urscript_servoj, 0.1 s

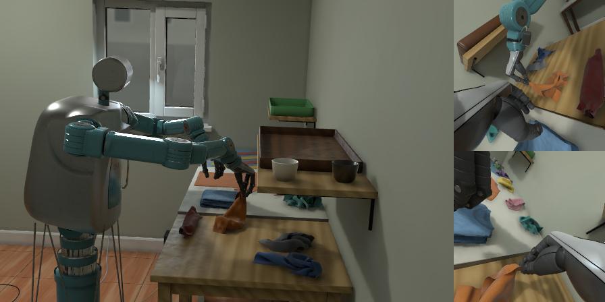R joints 94 -1 -92 65 59 -51 39, 611 121 120, 6 4 -100, 79 61 7, 0, tips 14 44 125, 24 48 125, 5 48 126. L joints 51 68 -39 128 67 -62 16, 476 238 152, 7 -5 -100, -81 58 -8, 32, tips 15 -23 124, 21 -70 125, 4 -70 125. Torso joints 224. Base. Camera 613 -1930 710, -4 98 -21, 100 4 4
servoj([1.6469, -0.0202, -1.6041, 1.1389, 1.0350, -0.8888, 0.6816]) # right
rq_move(255) # right
set_thumb([0.014, 0.044, 0.125]) # right
set_index([0.024, 0.048, 0.125]) # right
set_middle([0.005, 0.048, 0.126]) # right
servoj([0.8906, 1.1881, -0.6818, 2.2291, 1.1693, -1.0765, 0.2849]) # left
rq_move(171) # left
set_thumb([0.015, -0.023, 0.124]) # left
set_index([0.021, -0.070, 0.125]) # left
set_middle([0.004, -0.070, 0.125]) # left
set_torso([0.224])
set_base([0.000, 0.000, 0.0000])

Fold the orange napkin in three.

servoj([1.6653, 0.0505, -1.6033, 1.2580, 0.9707, -0.9308, 0.8125]) # right
set_thumb([0.017, 0.066, 0.117]) # right
set_index([0.019, 0.034, 0.119]) # right
set_middle([0.005, 0.040, 0.122]) # right
servoj([0.8925, 1.1880, -0.6812, 2.2305, 1.1696, -1.0789, 0.2862]) # left
rq_move(170) # left
